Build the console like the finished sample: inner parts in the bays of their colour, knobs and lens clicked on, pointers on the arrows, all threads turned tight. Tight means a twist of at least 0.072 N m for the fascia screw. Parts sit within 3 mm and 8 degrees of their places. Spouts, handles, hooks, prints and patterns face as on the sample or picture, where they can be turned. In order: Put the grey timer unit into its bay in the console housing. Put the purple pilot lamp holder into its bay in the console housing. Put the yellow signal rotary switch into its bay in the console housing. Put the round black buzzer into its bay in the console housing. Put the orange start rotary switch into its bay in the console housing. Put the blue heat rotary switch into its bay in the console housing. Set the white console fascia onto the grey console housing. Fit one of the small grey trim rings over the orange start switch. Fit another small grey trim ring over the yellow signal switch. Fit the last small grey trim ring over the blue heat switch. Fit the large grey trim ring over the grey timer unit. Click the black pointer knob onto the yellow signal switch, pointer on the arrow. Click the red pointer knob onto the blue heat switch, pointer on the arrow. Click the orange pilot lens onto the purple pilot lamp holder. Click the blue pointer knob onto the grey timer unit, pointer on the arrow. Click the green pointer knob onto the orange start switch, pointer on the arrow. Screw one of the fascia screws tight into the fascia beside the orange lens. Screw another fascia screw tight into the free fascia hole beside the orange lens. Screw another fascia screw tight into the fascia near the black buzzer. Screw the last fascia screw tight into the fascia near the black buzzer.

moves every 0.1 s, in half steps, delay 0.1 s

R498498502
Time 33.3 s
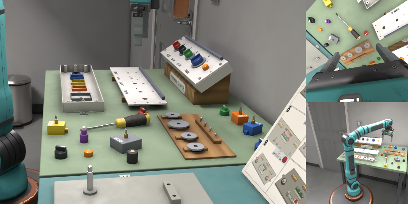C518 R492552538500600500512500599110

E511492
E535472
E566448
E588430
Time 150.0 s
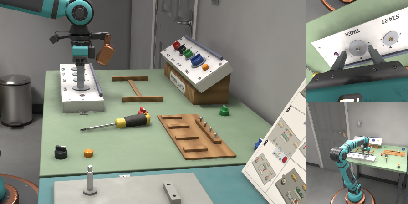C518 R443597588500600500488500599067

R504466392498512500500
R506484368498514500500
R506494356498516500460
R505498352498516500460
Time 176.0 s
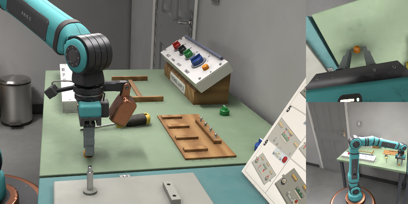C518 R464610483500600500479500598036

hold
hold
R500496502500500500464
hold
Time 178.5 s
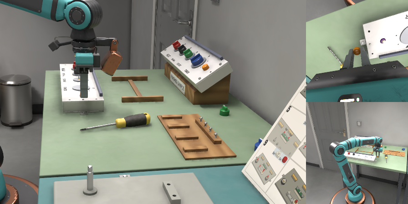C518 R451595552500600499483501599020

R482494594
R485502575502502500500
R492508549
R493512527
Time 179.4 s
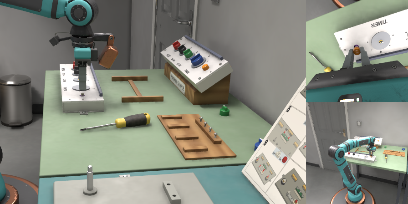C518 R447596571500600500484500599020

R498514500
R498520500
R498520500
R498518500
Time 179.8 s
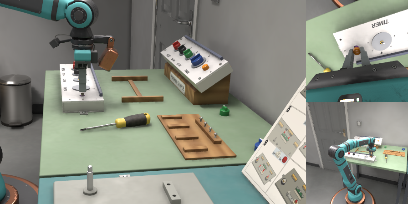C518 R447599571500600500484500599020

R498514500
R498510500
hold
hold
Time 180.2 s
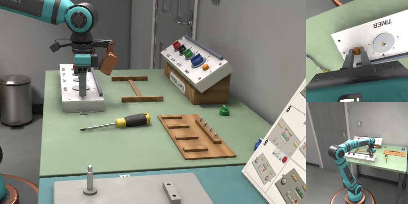C518 R447601571500600500484500599020

R498508502
R498516502
R498520502
R498524500
R498524502
hold
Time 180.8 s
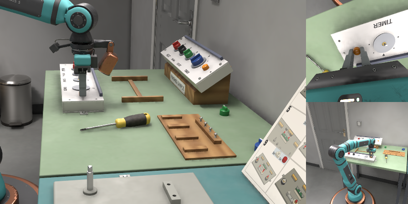C518 R447601571500600500484500599021

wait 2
R498514502
R498508502
R498504502
R498500502
R498498502
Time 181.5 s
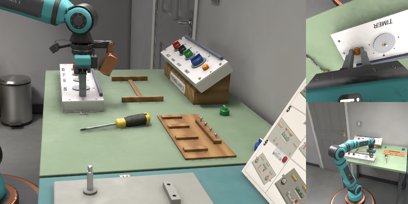C518 R447602571500600500484500599020

R500498500500500500510
hold
hold
hold
hold
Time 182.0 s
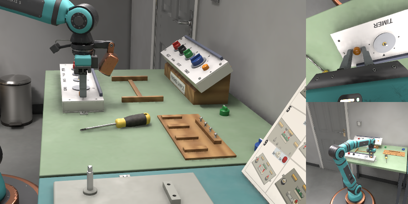C518 R447602571500600500484500599030

hold
hold
hold
R496498499
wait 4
R498486500
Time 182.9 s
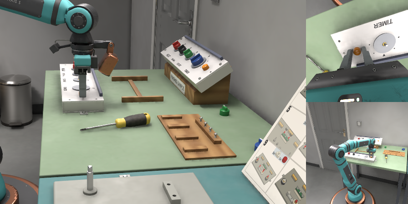C518 R447602571500600500484500599030

R500472498
R511460494500494500500
R527460484500488500500
R558470467500476500500
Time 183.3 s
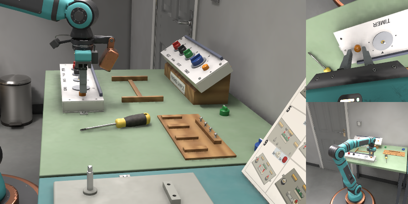C518 R449596570500600500481500598030

R589482450500466500500
R616492434500456500500
R629498427500450500492
R633500423500446500500
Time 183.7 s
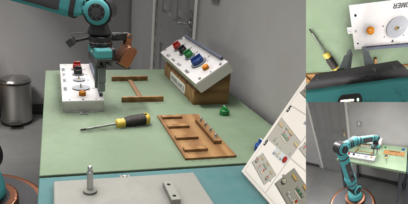C518 R467594559500600500458500591023

R634500423500446500500
R635500424500446500500
R634500424498446499500
R634500423498446499500
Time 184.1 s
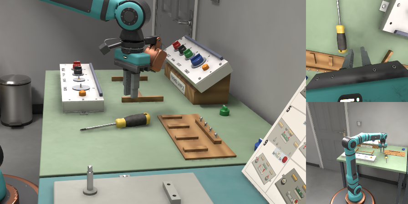C518 R491594546499600500431499572022

R634500424499446499500
R635500423500446500500
R635500424499446498500
R634500424501446497500
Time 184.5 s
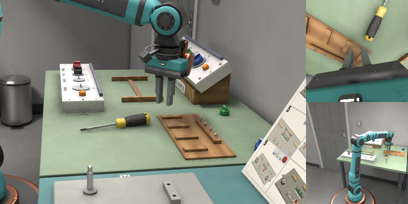C518 R512595534499600500413499549022

R634500424499446498500
R633500424500448500500
R636500425500448500500
R633500426500448498500
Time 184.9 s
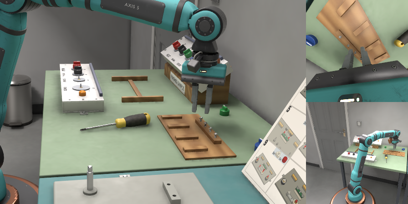C518 R536595520499600500402499519022

R631500428500448498500
R618500434498452498500
R605502441498458498500
R584508455498466498500
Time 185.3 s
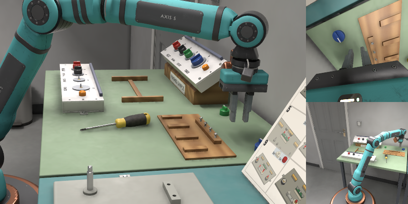C518 R561596506500600500401500485022

R564512465500474500500
R541516480500484500500
R521516489500492500500
hold
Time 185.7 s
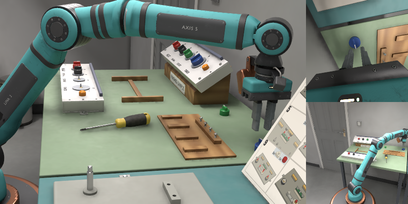C518 R570598501499600501404499473022

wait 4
R499498504
hold
R499496504
hold
hold
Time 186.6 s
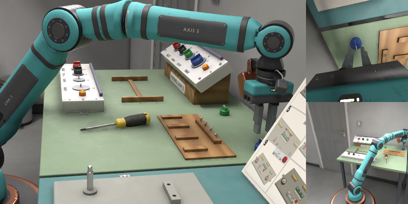C518 R571599501500600500404500473022

R497484503
R497468503
R497436503498502499500
R499412502498506499500
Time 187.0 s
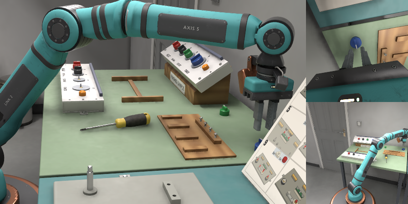C518 R570595501500600500404500473022

R499396502500514500500
R500398500500522500500
R500418498500538500500
R500442498500552500500
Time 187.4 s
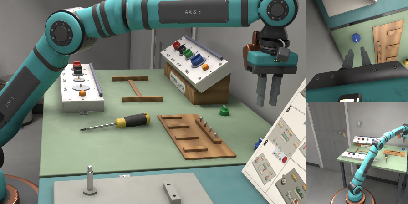C518 R571580501500600500402500482022

R501468496500562500500
R500488496500560500535
R502506496500542500500
R502520498500524500500
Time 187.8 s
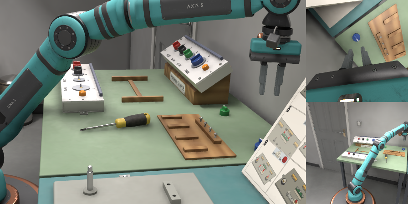C518 R571575500500600500402500519046

R500546498
R500568498
R498586500
R499590502
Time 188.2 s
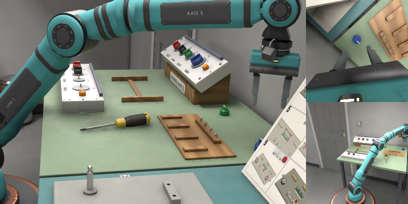C518 R572585500500600500403499523057

R497584503
R497570503
R498550500
R499532502
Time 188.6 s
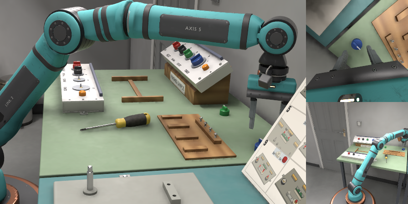C518 R571599500500600500403499523057

R499514502
hold
hold
R498508500
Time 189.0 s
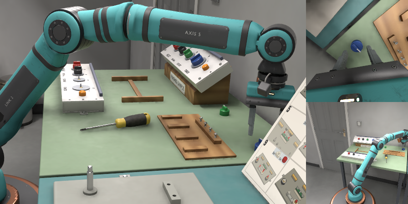C518 R571601500500600500403500523057

R498520500
R498534500
R499540502500498500500
R499534502
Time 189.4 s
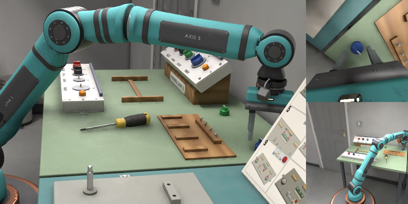C518 R571606500500600500403500523057

R499524502
R498512502
hold
hold
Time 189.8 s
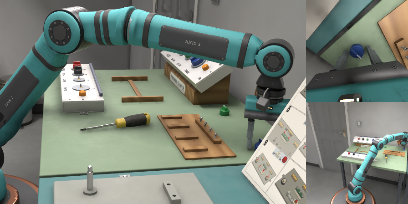C518 R572610500500600500402499522057

R498496502500500498460
R498496502500500498460
R498496500500500500460
R498498500498500500490
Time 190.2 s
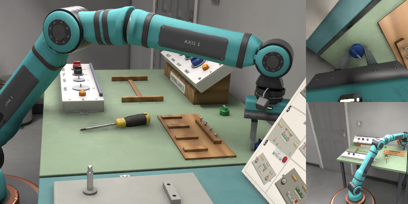C518 R571610500500600500402500522041

R498498500498500500490
R498496502500500500490
hold
hold
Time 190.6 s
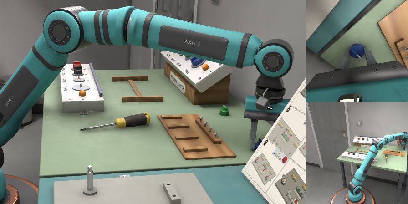C518 R572610500500600500402500522041

hold
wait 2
R498482502
R497466503
R488434509500504500500
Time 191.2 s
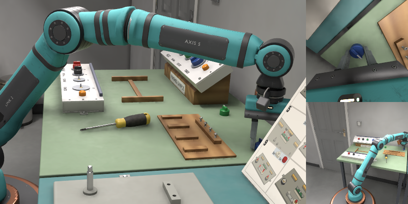C518 R572609500500600500402500522041

R475412518500508500500
R453412536498518500500
R427428553498526500500
R399458571500536500500
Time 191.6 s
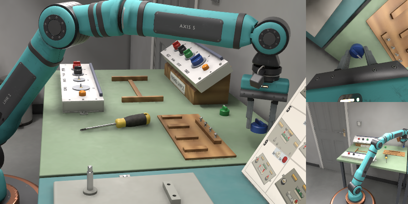C518 R567596503500600500404500529041

R379478586500542500500
R368490592500546500500
R365494594500548500500
R366494593500550500500
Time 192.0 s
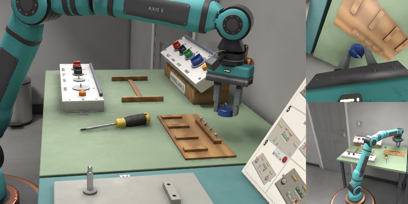C518 R543592519500600500417500555041

R368494594500550500500
R367494593500548500500
R367494594500548500500
R367494594503548500500
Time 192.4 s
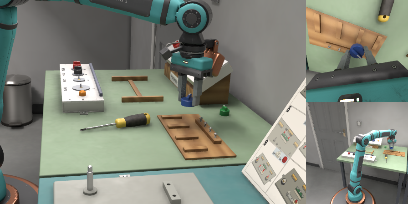C518 R520592536500600499437501577041

R366494594502548501500
R367494593502548501500
R366494593500548500500
R367494592500548500500
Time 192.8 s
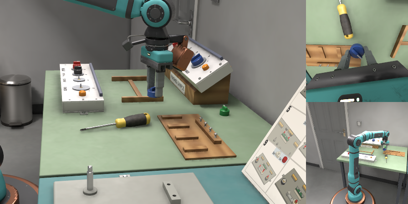C518 R500591550500600500459500591041

R367494593500548500500
R367496591502548501500
R368496593502550500500
R367496591502548500500
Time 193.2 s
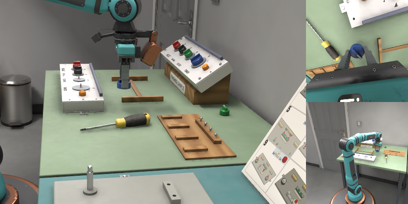C518 R473591568500600500491500600041

R371494591502548500500
R381494582502544500500
R394496574502540500500
R413504560500532502500
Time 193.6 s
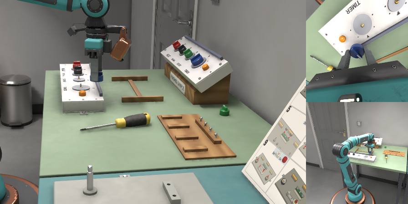C518 R452591583501600500519500598041

R432510548500524502500
R456514531500514502500
R476516517502508499500
R490510507
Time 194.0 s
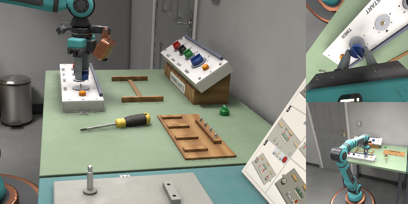C518 R443593590500600500530500595041

hold
R498498501500500500500
R498498501
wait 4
R499498498
hold
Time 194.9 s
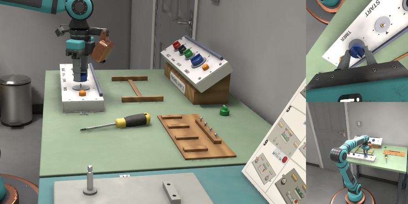C518 R443594590500600500530500595041

hold
hold
R500506500
R500516500
R500522500
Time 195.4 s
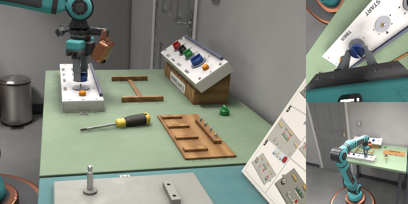C518 R443595590500600500530500595041

R500522500
R497520499
R497518499
hold
